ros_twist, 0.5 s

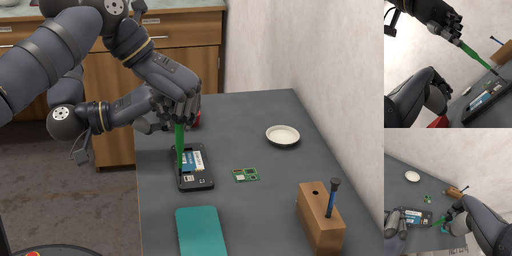R 437 -163 1025, 2 -1 -100, 99 -17 2, 2, tips 15 34 124, 16 58 125, 6 45 63, -10 43 56, -22 42 51. L 429 -50 955, 84 25 -49, -51 3 -86, 0, tips 21 -44 80, 18 -48 125, 6 -43 74, -10 -40 67, -22 -39 60. Base. Camera 509 -868 1489, -6 83 -56, 100 7 -1

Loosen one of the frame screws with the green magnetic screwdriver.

right_twist: {linear: {x: 0.000, y: 0.001, z: 0.002}, angular: {x: 0.00, y: 0.00, z: 0.00}}
right_gripper: {position: 0.000}
right_thumb: {thumb_x: 0.000, thumb_y: 0.000, thumb_z: 0.000}
right_index: {index_x: 0.000, index_y: 0.000, index_z: 0.000}
right_middle: {middle_x: 0.000, middle_y: 0.000, middle_z: 0.000}
right_ring: {ring_x: 0.000, ring_y: 0.000, ring_z: 0.000}
right_little: {little_x: 0.000, little_y: 0.000, little_z: 0.000}
left_twist: {linear: {x: 0.000, y: 0.000, z: 0.000}, angular: {x: 0.00, y: 0.00, z: 0.00}}
left_gripper: {position: 0.000}
left_thumb: {thumb_x: 0.000, thumb_y: 0.000, thumb_z: 0.000}
left_index: {index_x: 0.000, index_y: 0.000, index_z: 0.000}
left_middle: {middle_x: 0.000, middle_y: 0.000, middle_z: 0.000}
left_ring: {ring_x: 0.000, ring_y: 0.000, ring_z: 0.000}
left_little: {little_x: 0.000, little_y: 0.000, little_z: 0.000}
cmd_vel: {linear: {x: 0.000, y: 0.000}, angular: {z: 0.000}}
